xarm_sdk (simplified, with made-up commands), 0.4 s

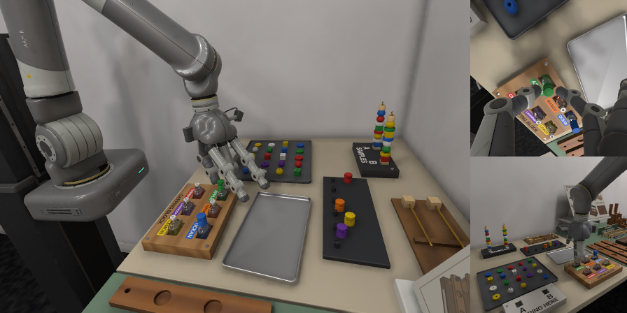R 442 0 76, 5 -4 -100, 77 -64 7, 26, tips 0 -26 176, 30 125 157, 0 24 178, -30 124 157. Base. Camera 606 -521 391, -20 88 -43, 98 17 -11
arm.set_servo_cartesian([442.5, -0.2, 76.1, 176.2, -0.1, 50.1])
arm.set_gripper_position(147)
arm.move_thumb(0.0, -25.9, 176.0)
arm.move_index(30.3, 124.6, 157.0)
arm.move_middle(0.0, 23.7, 178.1)
arm.move_ring(-30.3, 124.2, 157.4)
base.move(0.0, 0.0, 0.0)

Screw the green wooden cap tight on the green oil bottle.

arm.set_servo_cartesian([442.4, -0.5, 76.3, 176.1, 0.0, 89.9])
arm.set_gripper_position(146)
arm.move_thumb(0.0, -25.8, 176.2)
arm.move_index(30.3, 124.7, 156.9)
arm.move_middle(0.0, 23.3, 177.3)
arm.move_ring(-30.3, 124.7, 156.9)
base.move(0.3, 0.0, 0.0)
